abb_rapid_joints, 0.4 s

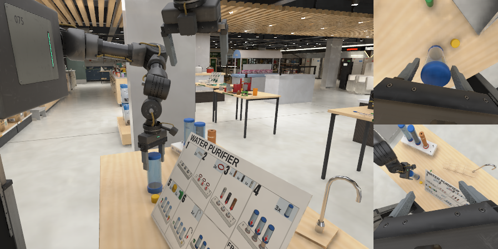R joints 102 34 -69 108 -83 12 -75, 532 -119 488, 21 46 -86, 91 -42 0, 110. L joints 84 19 -117 112 -65 -16 -40, 413 150 117, 0 0 -100, -65 -76 0, 77. Torso joints 869. Base. Camera 437 -665 480, 12 96 -26, 99 -13 0
T_ROB_R: MoveAbsJ [101.8,34.1,-69.0,108.4,-82.8,11.6,-74.7], vmax, fine, tool0;
T_ROB_R: g_MoveTo 110.0;
T_ROB_L: MoveAbsJ [83.9,19.4,-116.5,111.9,-65.3,-15.6,-40.2], vmax, fine, tool0;
T_ROB_L: g_MoveTo 77.4;
Set_torso [869.3];
Set_base [0.0,0.0,0.0];

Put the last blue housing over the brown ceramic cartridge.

T_ROB_L: g_MoveTo 41.8;
